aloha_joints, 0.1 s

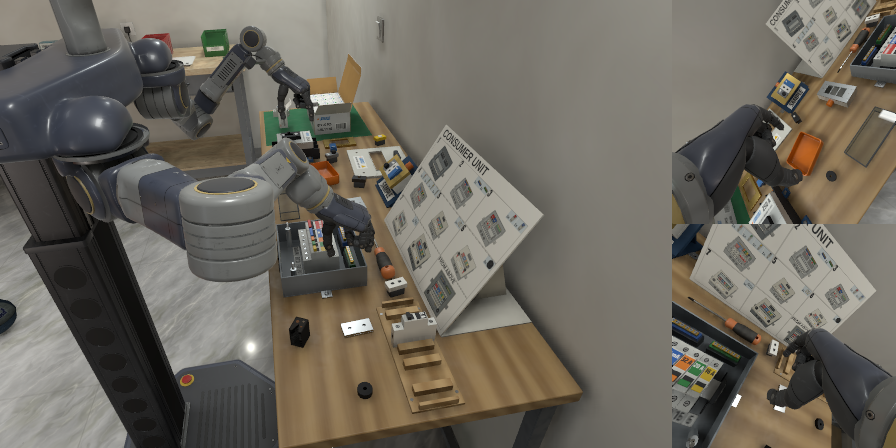R joints 49 98 -102 122 52 -70 86, 445 -151 136, 0 -1 -100, 100 -3 0, 39, tips 15 10 124, 15 84 126, 6 43 74, -10 41 66, -22 39 59. L joints 84 62 -47 104 81 -99 -20, 403 396 226, 0 0 -100, -90 43 0, 49, tips 15 -3 124, 15 -91 126, 6 -44 74, -10 -40 66, -21 -39 60. Torso joints 601. Base. Camera 315 -818 656, 13 82 -56, 98 -18 -4
[1.466, 1.084, -0.826, 1.808, 1.406, -1.733, -0.343, 0.51, 0.015, -0.003, 0.124, 0.015, -0.091, 0.126, 0.006, -0.044, 0.074, -0.010, -0.040, 0.066, -0.021, -0.039, 0.060, 0.849, 1.705, -1.772, 2.132, 0.911, -1.218, 1.496, 0.41, 0.015, 0.010, 0.124, 0.015, 0.084, 0.126, 0.006, 0.043, 0.074, -0.010, 0.041, 0.066, -0.022, 0.039, 0.059, 0.601, 0.000, 0.000, 0.000]

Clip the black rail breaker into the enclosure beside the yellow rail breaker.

[1.466, 1.081, -0.828, 1.809, 1.403, -1.731, -0.346, 0.50, 0.015, -0.003, 0.124, 0.015, -0.091, 0.126, 0.006, -0.044, 0.074, -0.010, -0.041, 0.066, -0.021, -0.039, 0.059, 0.992, 1.712, -1.786, 2.052, 0.948, -1.072, 1.316, 0.41, 0.015, 0.009, 0.124, 0.015, 0.085, 0.126, 0.006, 0.044, 0.074, -0.010, 0.041, 0.066, -0.021, 0.039, 0.059, 0.603, 0.000, 0.000, 0.000]
